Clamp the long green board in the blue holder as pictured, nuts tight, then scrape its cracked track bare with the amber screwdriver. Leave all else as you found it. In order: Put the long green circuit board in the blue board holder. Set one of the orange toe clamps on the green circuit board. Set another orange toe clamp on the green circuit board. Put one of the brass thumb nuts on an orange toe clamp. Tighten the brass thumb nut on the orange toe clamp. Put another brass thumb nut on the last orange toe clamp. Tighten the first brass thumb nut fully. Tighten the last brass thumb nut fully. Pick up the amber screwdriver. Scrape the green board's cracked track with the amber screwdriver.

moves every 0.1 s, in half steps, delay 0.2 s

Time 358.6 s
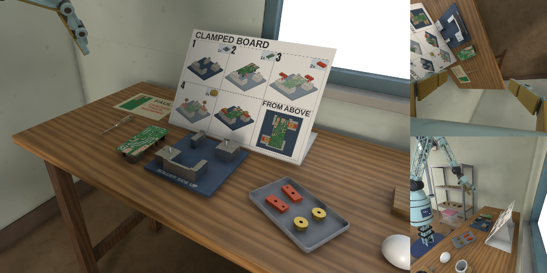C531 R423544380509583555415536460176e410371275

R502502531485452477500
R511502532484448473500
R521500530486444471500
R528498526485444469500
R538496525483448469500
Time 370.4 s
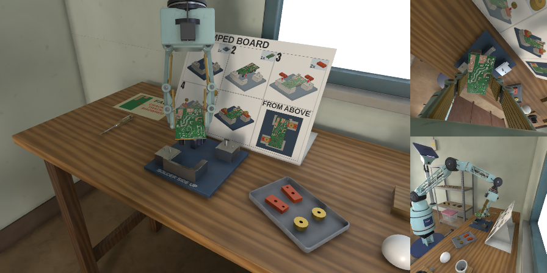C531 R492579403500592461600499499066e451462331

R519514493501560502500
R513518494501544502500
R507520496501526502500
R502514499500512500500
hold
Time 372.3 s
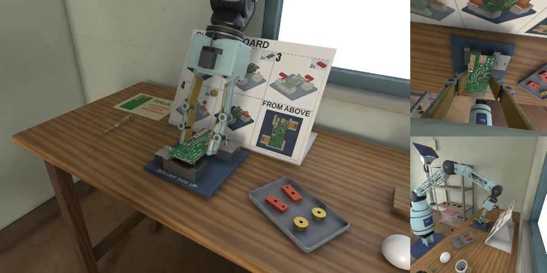C531 R498594401478592468584500445066e468471330

R500510500
R500506500
hold
hold
hold
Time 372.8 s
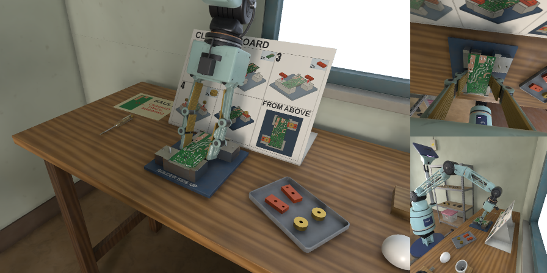C531 R498596401479592468584500445066e468472331

hold
hold
hold
hold
hold
R500500500500500500500
hold
hold
hold
R500500500500500500513
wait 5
R500494500
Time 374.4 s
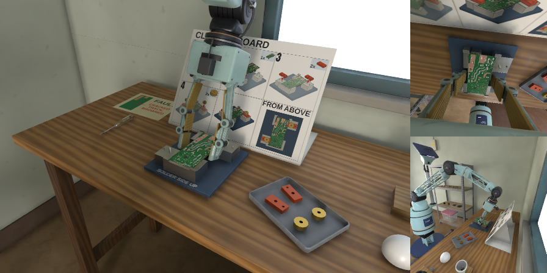C531 R498596401479592468584500445080e468472331

R502476499
R508458492503502497473
R521452478511506487500
R534452464517510479500
R544460450520512476500
R558474439522512473500
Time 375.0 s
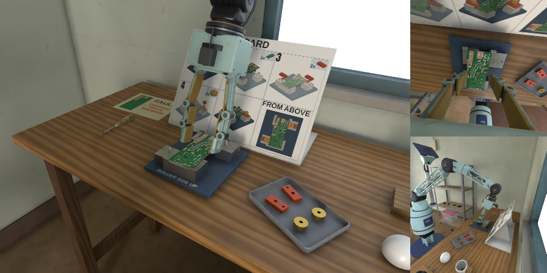C531 R500589399482594471582499443067e466463326

R566482430525514470500
R576488421527516470500
R582496413529516469500
R585508410531516471500
R580518414530516473500
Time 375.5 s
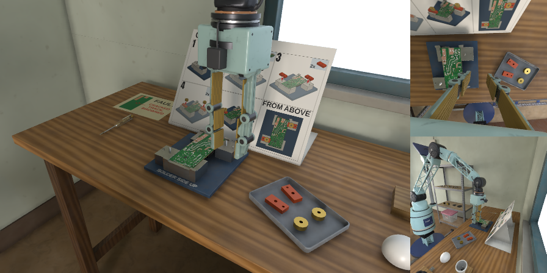C531 R516583382503600494573494432053e463436301

R569534425525514479500
R551548443521510484500
R528548467512506491500
R511538489505502495500
R502522499
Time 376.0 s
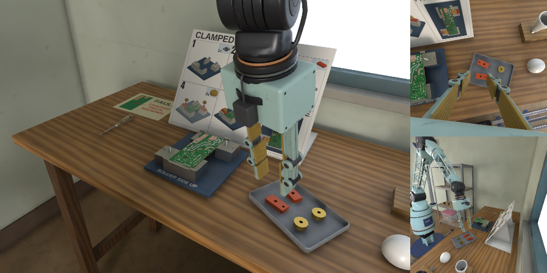C531 R536590361523596518563500422053e467424282

R500508500
hold
hold
hold
hold
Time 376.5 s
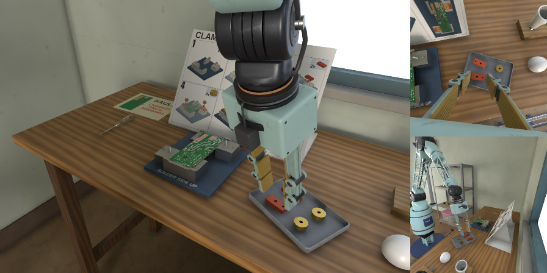C531 R537595360525595520562500421053e469425283

hold
R500512500
R500524500
R501528502502500499500
R501520502
R500510500
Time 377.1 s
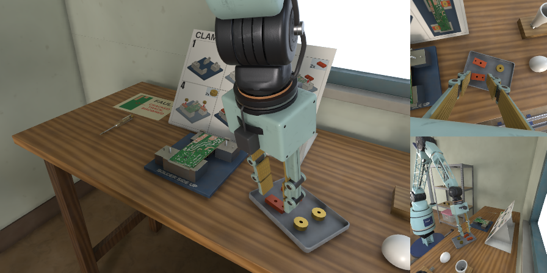C531 R537598360525595520562500421053e470427285

R500504500
hold
R500500500500500500486
hold
hold
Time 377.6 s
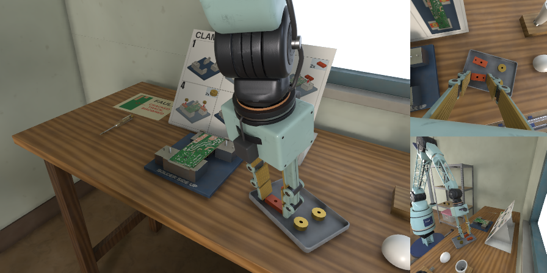C531 R537601360525594521562501421053e471428286

hold
hold
hold
R497478505499498498500
R493454512501496498500
R482430532501492498500
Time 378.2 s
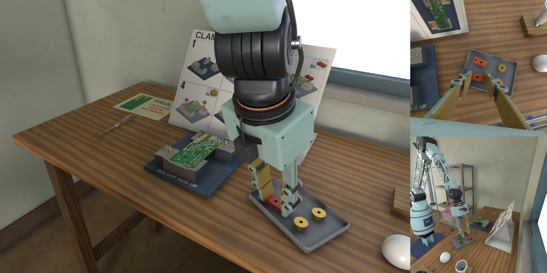C531 R537601360525594521562501421045e471428286

R471426560501486498500
R457434584501480498500
R448450599501478498500
R443470609502476499500
R441484611501476502500
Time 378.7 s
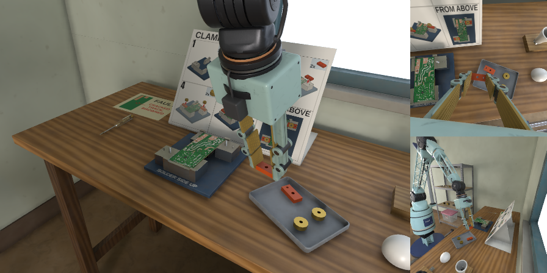C531 R531584372526594524570499428045e461422283

R446504604501478504500
R453520587501482504500
R471532554503486503500
R488536524503492503500
R497524505
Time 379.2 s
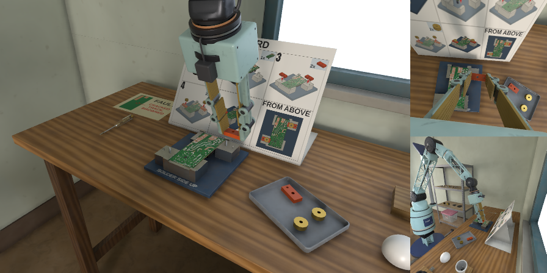C531 R516581399520595526582498443045e455428296

hold
hold
hold
R502502499
hold
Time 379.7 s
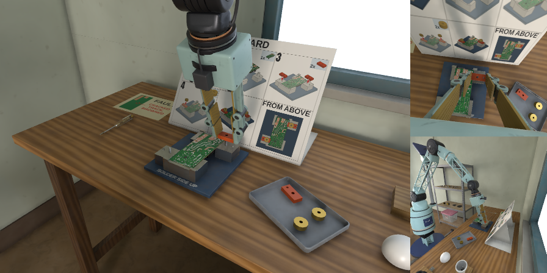C531 R514586402518594528584500446045e456431299

hold
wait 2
R498502501
R498504501
R498508501
R500510500
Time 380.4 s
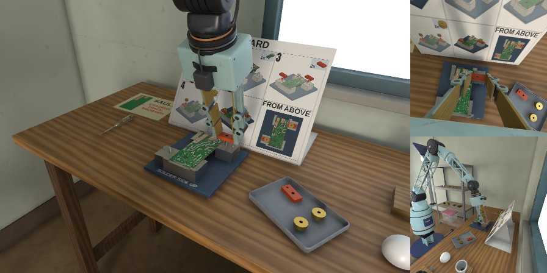C531 R514587402518594528584500446045e456431299

R500510500
R500510500
R500510500
R500512500
R500512500
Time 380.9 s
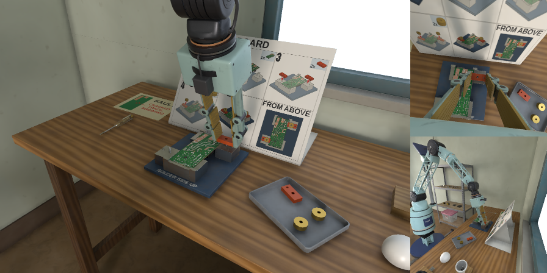C531 R514589402518594528584500446045e457432300

R500510500
R500508500
hold
hold
hold
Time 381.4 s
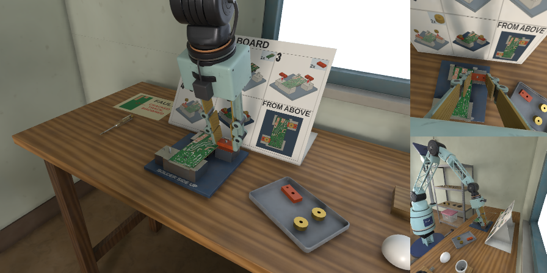C531 R514591402518594528584500446045e457433301

R500506500
R500508500
hold
hold
hold
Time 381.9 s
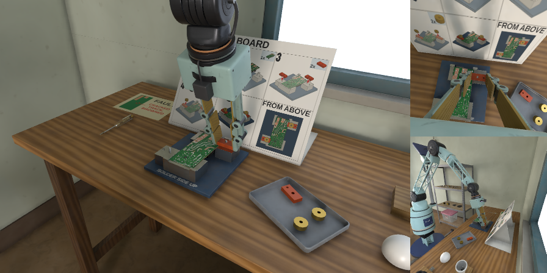C531 R514591402518594528584500446045e458433301

R500510500
hold
R500512500
hold
hold
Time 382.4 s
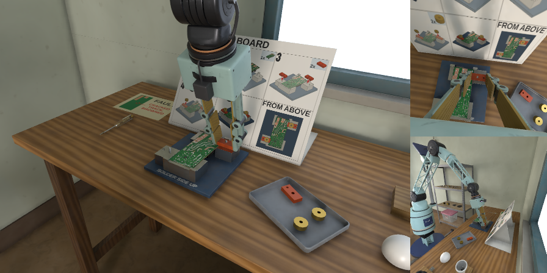C531 R514591402517594528584501446045e458433301

hold
R500500500500500500500
hold
hold
R501502502
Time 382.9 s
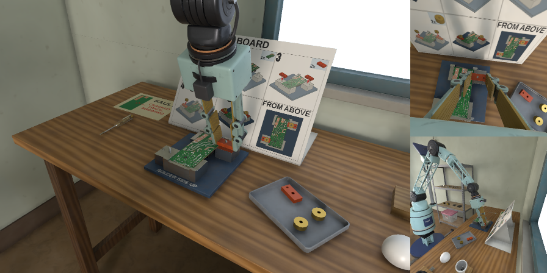C531 R514591402517594528584501446045e458433301

hold
hold
hold
R500502500500500500510
R500502500500500500509
hold
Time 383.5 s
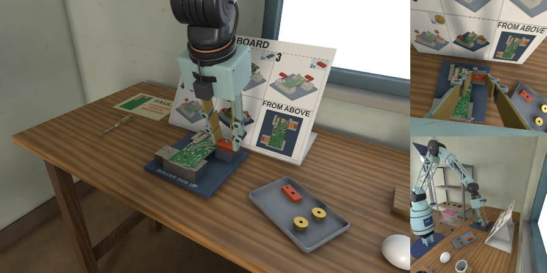C531 R514591402517594528584501446045e458433301

hold
R500492500
R501478498498502501500
R513464486499508498500
R537460461501520498500
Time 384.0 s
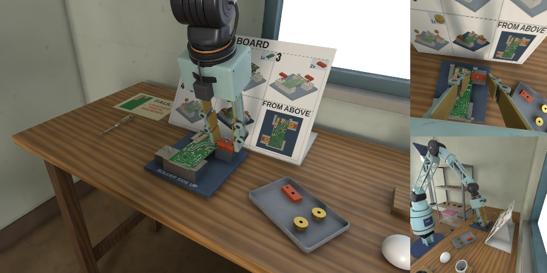C531 R514591402517594528584501446054e458433301

R561466436503532497497
R577482419503540497500
R581502411501544496500
R583514411501544496500
R580528414499542496500
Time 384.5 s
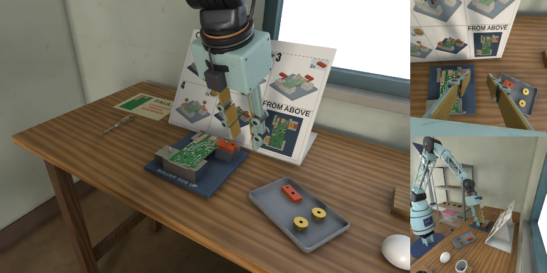C531 R526583390525593526570501429051e459426292

R569544425499538496500
R550552447497530497500
R526548472497518497500
R508538490498508499500
R499520498
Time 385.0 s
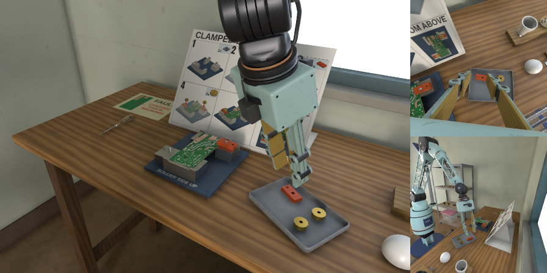C531 R546591370533593517541502409051e468428289

R500506500
hold
hold
hold
hold
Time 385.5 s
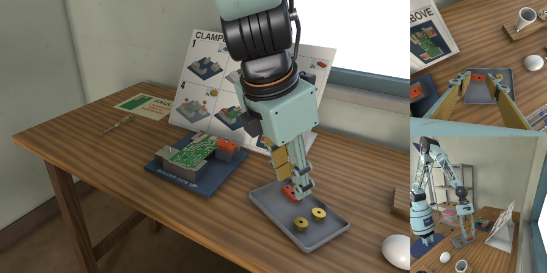C531 R547596368534593515538501408051e470431291

hold
R501510502
R501520502498500499500
R500524500
R498520501
R500512500
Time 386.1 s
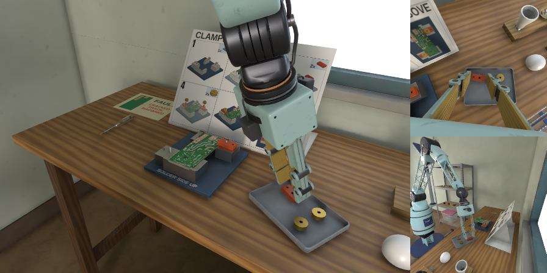C531 R547599369535593514538500408051e470432292

hold
hold
R500498500500502500488
R500500500
R500500500500500500500
